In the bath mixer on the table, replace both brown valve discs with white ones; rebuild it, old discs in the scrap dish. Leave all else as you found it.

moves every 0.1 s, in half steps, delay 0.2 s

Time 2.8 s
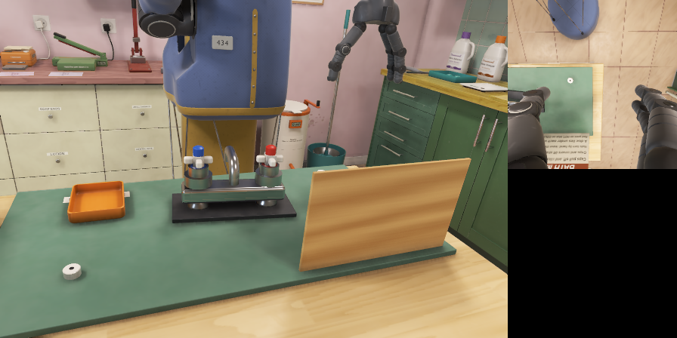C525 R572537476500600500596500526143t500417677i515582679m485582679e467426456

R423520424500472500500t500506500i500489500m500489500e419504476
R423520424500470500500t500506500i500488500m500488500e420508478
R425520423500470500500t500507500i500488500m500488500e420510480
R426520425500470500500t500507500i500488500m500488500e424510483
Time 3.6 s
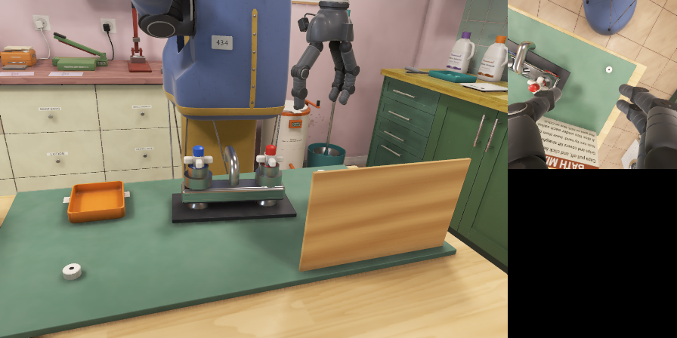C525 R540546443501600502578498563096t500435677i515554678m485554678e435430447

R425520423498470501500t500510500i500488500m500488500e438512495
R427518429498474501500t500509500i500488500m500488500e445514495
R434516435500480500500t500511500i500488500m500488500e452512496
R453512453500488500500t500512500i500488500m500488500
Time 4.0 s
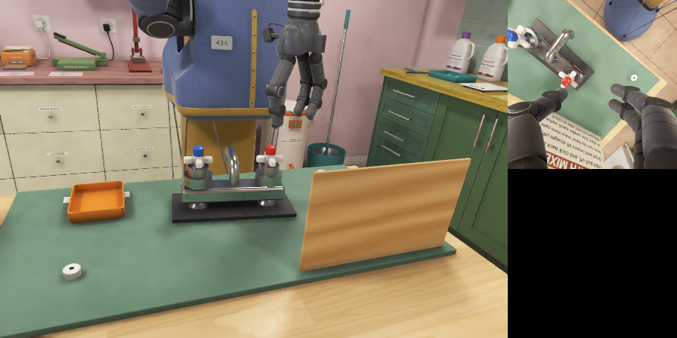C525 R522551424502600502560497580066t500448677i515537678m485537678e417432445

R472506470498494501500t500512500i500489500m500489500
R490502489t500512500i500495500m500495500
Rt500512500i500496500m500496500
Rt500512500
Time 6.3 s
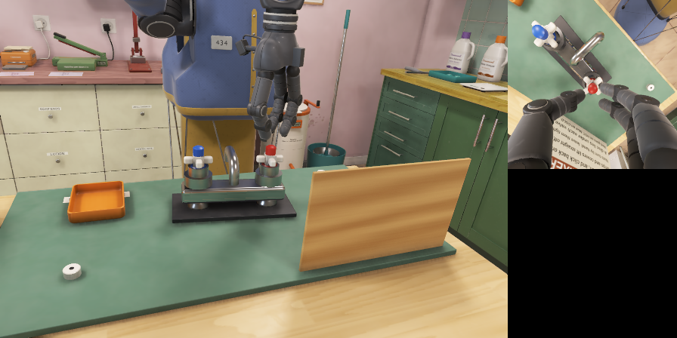C525 R515558417501600502555498583024t500476677i515523678m485523678e413436444

R501522502
R501508504
R501500504
hold
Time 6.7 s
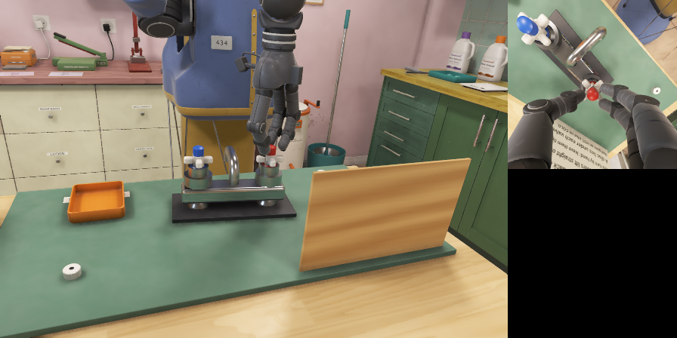C525 R515564417501600502555497583024t500476677i515523678m485523678e413439441

Rt500504500i500495500m500495500
Rt500505500
Rt500505500i500495500m500495500
Rt500501500i500495500m500495500
Rt500499500i500495500m500495500
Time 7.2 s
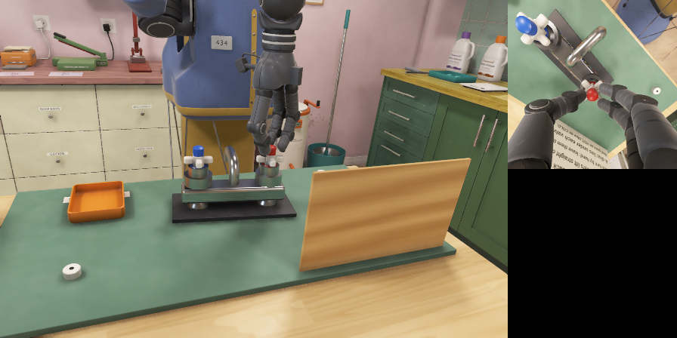C525 R515564417502600502555497583018t500479677i515519678m485519678e413440441

Ri500495500m500495500
Ri500494500m500494500
Ri500494500m500500499
Ri500498499
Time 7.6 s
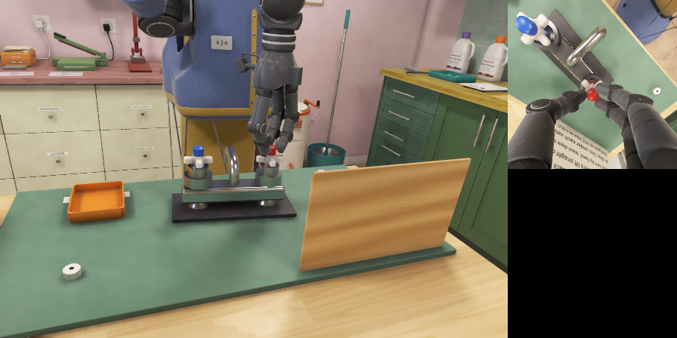C525 R515564417502600502555497583013t500479677i515513678m485514679e413439441

Rt500512495i500492496m500490496
Rt500521491i500486493m500482493
Rt500519492m500484494
Rt500520491i500484493m500483493
R501492504t500520491e503496503
R501488504i500485493
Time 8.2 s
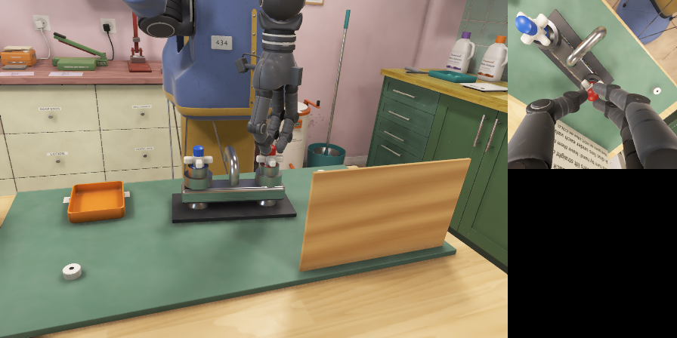C525 R515564417502600502555497583007t500481676i515510678m485512678e413440441

R501484502t500521490i500484492m500483492
R501486502t500521491i500485493m500483493
Rt500520491m500484493
hold
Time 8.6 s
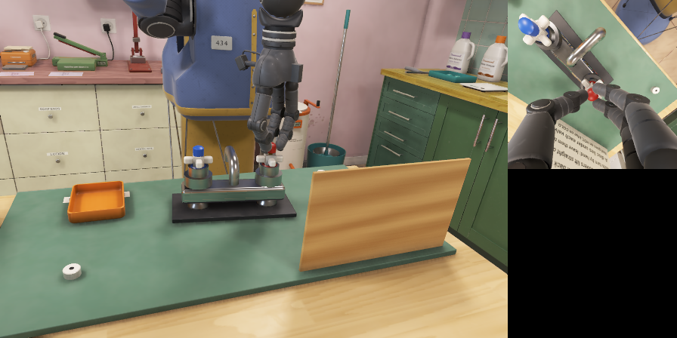C525 R514562417502600502555498583006t500481676i515509677m485511678e413438442

R503498503
hold
Rt500518493i500488495m500485494
R501500502t500513495i500491496m500489495
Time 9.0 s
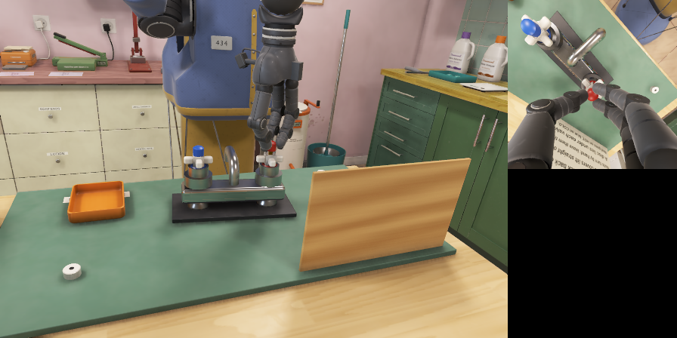C525 R515562417502600502555497583006t500481676i515509677m485511678e413438442

R501504502t500509497i500494498m500491497
R501506502t500507497i500495498m500493497
R501506504t500505498i500497498m500495498
Rt500502499i500499499m500498499
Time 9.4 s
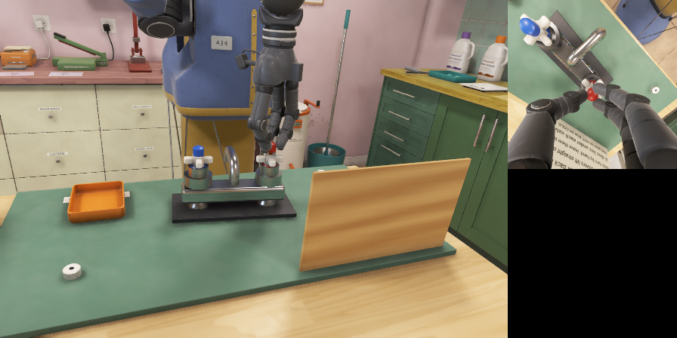C525 R515562417502600502555498583008t500481676i515510678m485512678e413438442

Rt500500499i500501500m500501500
Rt500499500i500502500m500502500
R501498502t500498500i500503500m500503500
Rt500496500i500504500m500504500
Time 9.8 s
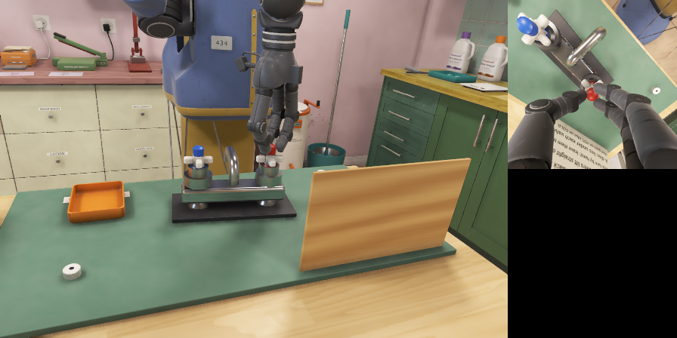C525 R515563417502600502555498583011t500479676i515511678m485513678e413439442

Rt500491500i500515500m500513500
Rt500495500i500516500m500514499
Rt500499500i500511500m500509499
Ri500503500m500502500
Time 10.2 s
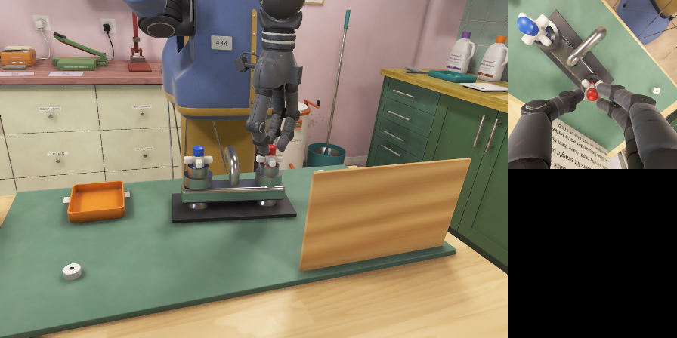C525 R514563417502600502555497583026t500473676i515520678m485521678e413439442

Ri500499500
Rm500498500
Rt500503500i500497500m500497500
Rt500504500i500496500m500496500
Rt500504500m500496500
Rt500504500i500496500m500496500
